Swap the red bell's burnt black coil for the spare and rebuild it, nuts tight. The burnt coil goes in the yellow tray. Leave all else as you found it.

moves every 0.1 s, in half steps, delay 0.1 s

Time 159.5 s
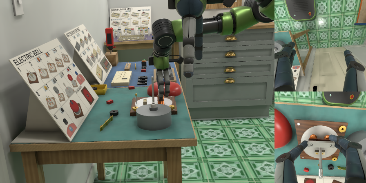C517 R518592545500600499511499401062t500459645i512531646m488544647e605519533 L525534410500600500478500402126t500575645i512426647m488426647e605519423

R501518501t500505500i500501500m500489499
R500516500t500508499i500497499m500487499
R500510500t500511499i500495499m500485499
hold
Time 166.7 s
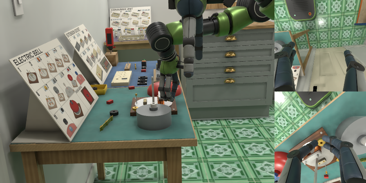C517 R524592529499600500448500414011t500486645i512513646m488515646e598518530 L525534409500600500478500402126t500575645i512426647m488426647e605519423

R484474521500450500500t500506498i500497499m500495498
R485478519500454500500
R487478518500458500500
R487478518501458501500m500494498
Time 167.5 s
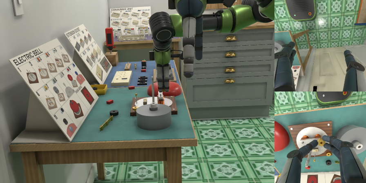C517 R519584536500600500498500400012t500486645i512514646m488515646e603519531 L525534409500600500478500402126t500575645i512426647m488426647e605519423

R487488518500458500500
R491508514501468501500
R497526508
R500528503
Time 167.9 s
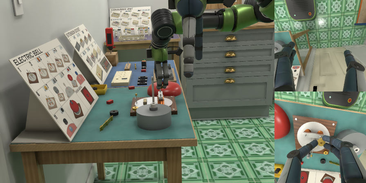C517 R516583538500600500520500402012t500486645i512514646m488515646e605519532 L525534410500600500478500402126t500575645i512426647m488426647e605519423

hold
hold
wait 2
R501506501499498501500
R503514503
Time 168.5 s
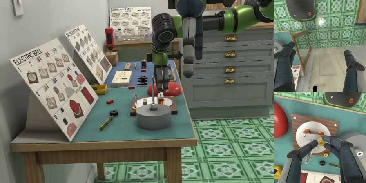C517 R516587538500600500521500402012t500486645i512514646m488515646e605519532 L525534410500600500478500402126t500575645i512426647m488426647e605519423

R503520503
R501520501
R503514500
hold
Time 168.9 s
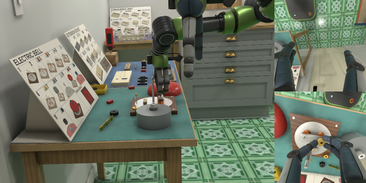C517 R516589539500600500522500403012t500486645i512514646m488515646e605519532 L525534410500600500478500402126t500575645i512426647m488426647e605519423

hold
Ri500496499m500493498
hold
hold
R503500500500538500500t500506498i500497499
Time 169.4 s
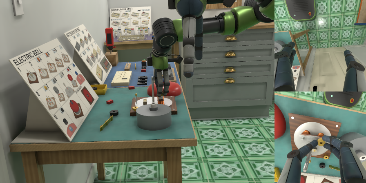C517 R516590539499600500522500403012t500485645i512514646m488515646e605519532 L525534410500600500478500402126t500575645i512426647m488426647e605519423

R503500500500574500500
R504500499500606500500
R503500497499616499500
R503500497500620497500t500507497i500496499m500493497
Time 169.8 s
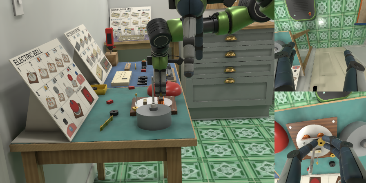C517 R517590539499600500484499401012t500485645i512513646m488515646e600518532 L525534410500600500478500402126t500575645i512426647m488426647e605519423

R503500497500616497500t500508497m500492497
R503500497500584497500t500510496i500495498m500491496
R503500500m500492497
hold
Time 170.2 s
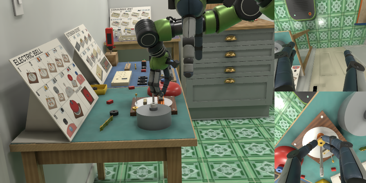C517 R517590538499600500432500426011t500485645i512513646m488514646e590516531 L525535410500600500478500402126t500575645i512426647m488426647e605519423

R503500500500506500500
R503500500500502500500
hold
hold
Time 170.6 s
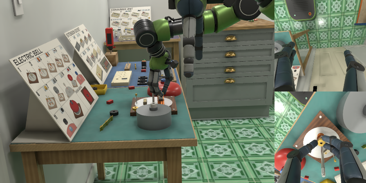C517 R517590538500600500429500429011t500485645i512513646m488515646e589516532 L525534409500600500478500402126t500575645i512426647m488426647e605519423

Rt500505498i500498499m500496498
Rt500499500i500499500m500499500
Rt500498500i500501500m500501500
Rt500497500i500503500m500503500
Rt500497500i500504500m500504500
Rt500492500i500510500m500509500
Rt500484501i500518501m500517501
Rt500477501i500524501m500523501
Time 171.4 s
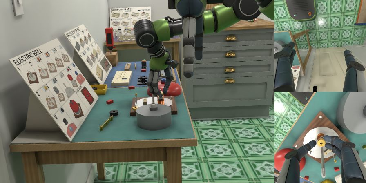C517 R517591538500600500429500429021t500481645i512518646m488519646e589516532 L525535409500600500478500402126t500575645i512426647m488426647e605519423

Rt500473500i500527500m500527500
Rt500479500i500520500m500519500
hold
hold
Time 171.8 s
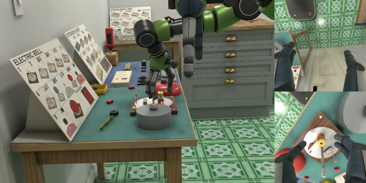C517 R517591538500600500429500429079t500451646i512547647m488548647e589516532 L525534410500600500478500402126t500575645i512426647m488426647e605519423

Ri500502500
hold
R500496492m500501500
R498494477497500503500
R492492456494500505500
R481490436491500508500
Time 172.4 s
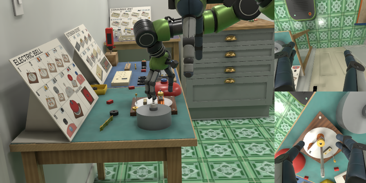C517 R517590538500600500429500429084t500448646i512550647m488550647e589516531 L525534410500600500478500402126t500575645i512426647m488426647e605519423

R473490432493500510500
R466490442491500508500
R462494462
R458496478496500504500
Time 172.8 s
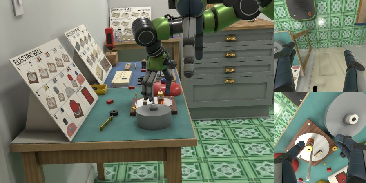C517 R513589527495600496429493430085t500448646i512550647m488550647e587515529 L525534409500600500478500402126t500575645i512426647m488426647e605519423

R456498500
R458498522
R466498542
R481500559
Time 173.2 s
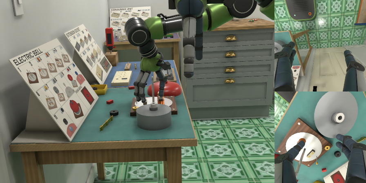C517 R507589524494600494429491430084t500449646i512550647m488550647e581513528 L525534409500600500478500402126t500575645i512426647m488426647e605519423

R505500553t500496499
R530500538
R545500510t500495499
R547498481
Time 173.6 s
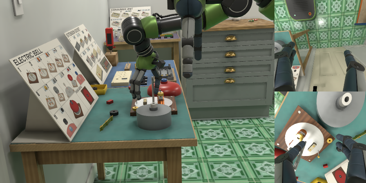C517 R503589532494600493429491430083t500450646i512550647m488550647e580513531 L525535409500600500478500402126t500575645i512426647m488426647e605519423

R540500458
R521500446
R498500450t500504501
R474498466t500505501
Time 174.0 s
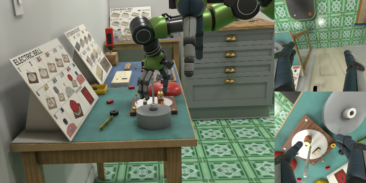C517 R511589529493600494430491430089t500443645i512550647m488550647e586515530 L525534410500600500478500402126t500575645i512426647m488426647e605519423

R461498493t500505501
R458500522t500504501
R466498542
R482500557
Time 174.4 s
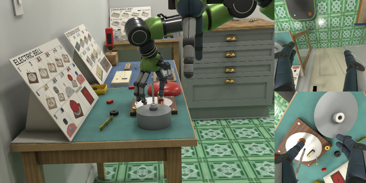C517 R507589524494600494429491430085t500448645i512550647m488550647e581513528 L525535409500600500478500402126t500575645i512426647m488426647e605519423

R506500551
R530500535t500495499
R544500509
R546498479t500496499
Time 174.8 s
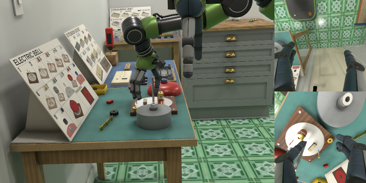C517 R504589533493600493429491430081t500452646i512550647m488550647e580513531 L525535410500600500478500402126t500575645i512426647m488426647e605519423

R540500458
R524500443t500499500
R499500449t500503501
R475498464t500505501
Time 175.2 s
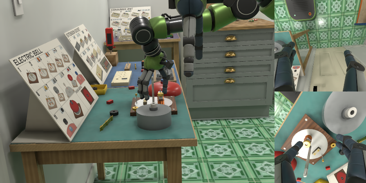C517 R511589529494600494430491429089t500444645i512550647m488550647e586515530 L525534410500600500478499402126t500575645i512426647m488426647e605519423

R459498491t500505501
R457500521t500505500
R464500544
R482500557
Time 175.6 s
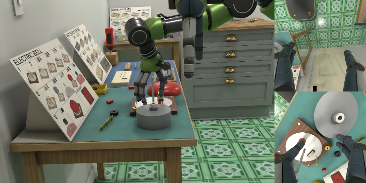C517 R506589524494600494429491430083t500450646i512550647m488550647e581513528 L525535409500600500478500402126t500575645i512426647m488426647e605519423

R506500551t500497500
R530498535t500496500
R544498509t500495500
R546498479t500497500
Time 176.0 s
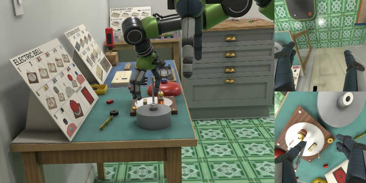C517 R504589533494600493429491430082t500451646i512550647m488550647e580513531 L525535410500600500478500402126t500575645i512426647m488426647e605519423

R537500458t500498500
R519500444
R505500449
R496498466t500505501
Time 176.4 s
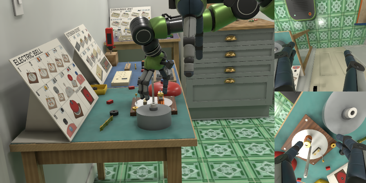C517 R510589530494600494430491430089t500444645i512550647m488550647e586515530 L525534410500600500478500402126t500575645i512426647m488426647e605519423

hold
Rt500502500
hold
hold
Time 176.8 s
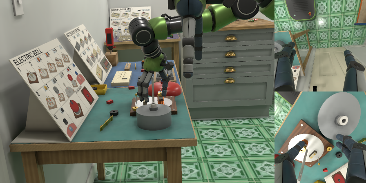C517 R510589524493600494429491430084t500449646i512550647m488550647e585515529 L525535409500600500478500402126t500575645i512426647m488426647e605519423

R490500498
R475500499
R460500515
R459500538
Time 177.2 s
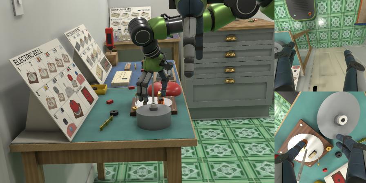C517 R509589524493600494429491430084t500449646i512550647m488550647e583514529 L525534410500600500478500402126t500575645i512426647m488426647e605519423

R471498560t500499500
R494500568t500496500
R519500550t500495500
R536500521t500495500
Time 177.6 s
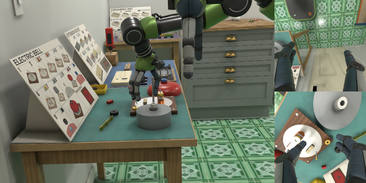C517 R503589529493600493429491430080t500453646i512550647m488550647e578512530 L525535409500600500478500402126t500575645i512426647m488426647e605519423

R545498483t500499500
R544498457
R529498438
R508498432t500503500
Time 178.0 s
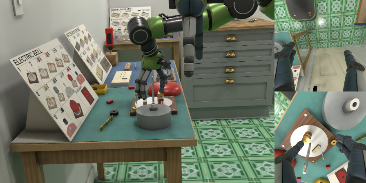C517 R509589532493600494429491430088t500445645i512550647m488550647e585515531 L525534410500600500478500402126t500575645i512426647m488426647e605519423

R482498451t500505500
R467498482t500505500
R460500518t500501500
R460500545
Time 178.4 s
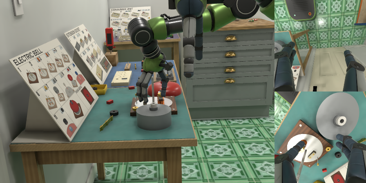C517 R508589523493600494430491430084t500449645i512550647m488550647e583514528 L525535409500600500478500402126t500575645i512426647m488426647e605519423

R476498563
R496498566t500497500
R521500549t500495500
R535500520
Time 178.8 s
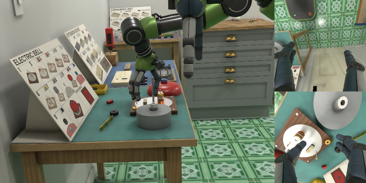C517 R503589529493600493429491430080t500453646i512550647m488550647e578512530 L525535409500600500478500402126t500575645i512426647m488426647e605519423

R543498482t500499500
R544498457
R529498438
R511500433t500504500
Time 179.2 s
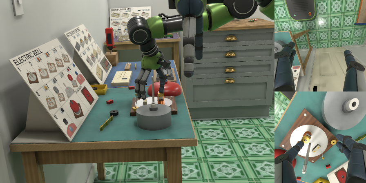C517 R509589532493600494430491430088t500445645i512550647m488550647e585515531 L525534410500600500478500402126t500575645i512426647m488426647e605519423

R498498448
Rt500505501
R499500490t500501500
hold
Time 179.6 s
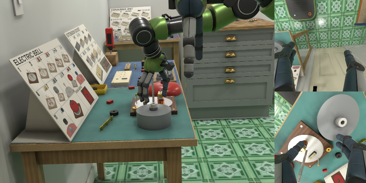C517 R510589523493600494430491430084t500449645i512550647m488550647e585515528 L525535409500600500478500402126t500575645i512426647m488426647e605519423

hold
hold
R512498510501500499500t500509500i500492500m500492500
R520500522503500497500t500512500i500488500m500489500
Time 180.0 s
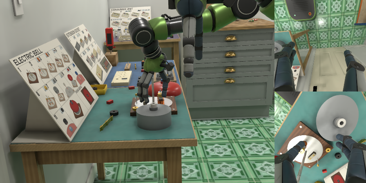C517 R510589523493600494429491430084t500449645i512550647m488550647e585515528 L525534410500600500478500402126t500575645i512426647m488426647e605519423

R534502537506500495500t500512500i500488500m500489500
R539502545506500495500t500512500i500488500m500488500
R539502554507500493500t500512500i500488500m500488500
R532504558507500493500t500512500i500488500m500488500
